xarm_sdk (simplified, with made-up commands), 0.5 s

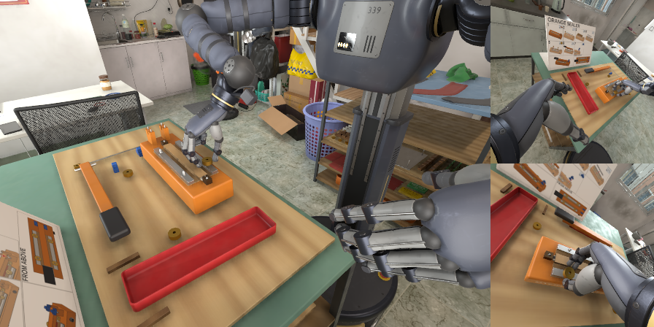R 498 -133 98, 0 1 -100, 96 -28 0, 28, tips 15 25 125, 23 68 125, 6 68 126, -10 40 66, -21 39 60. L 517 297 255, -36 -74 -57, -93 31 18, 96, tips 15 12 123, 21 -106 124, 4 -106 125, -13 -107 122, -28 -104 102. Base. Camera 766 371 441, -51 -67 -54, -78 63 -3
right.set_servo_cartesian([498.1, -133.5, 98.3, -179.9, -0.7, 73.8])
right.set_gripper_position(248)
right.move_thumb(15.2, 25.3, 124.8)
right.move_index(23.4, 68.4, 125.5)
right.move_middle(6.1, 68.3, 125.5)
right.move_ring(-10.0, 40.0, 65.7)
right.move_little(-21.1, 39.2, 59.8)
left.set_servo_cartesian([517.1, 297.1, 255.1, 162.2, -53.4, -93.8])
left.set_gripper_position(850)
left.move_thumb(15.0, 12.0, 123.1)
left.move_index(21.1, -105.7, 124.2)
left.move_middle(4.0, -106.2, 125.3)
left.move_ring(-12.5, -106.9, 121.5)
left.move_little(-28.1, -104.4, 102.2)
base.move(0.0, 0.0, 0.0)

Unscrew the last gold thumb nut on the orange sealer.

right.set_servo_cartesian([496.5, -132.4, 97.9, -179.6, 0.4, 12.3])
right.set_gripper_position(251)
right.move_thumb(15.3, 24.8, 124.8)
right.move_index(23.0, 69.0, 125.6)
right.move_middle(6.1, 68.2, 125.6)
right.move_ring(-10.1, 40.0, 65.7)
right.move_little(-21.6, 38.9, 59.9)
left.set_servo_cartesian([517.1, 297.3, 255.2, 162.2, -53.4, -93.8])
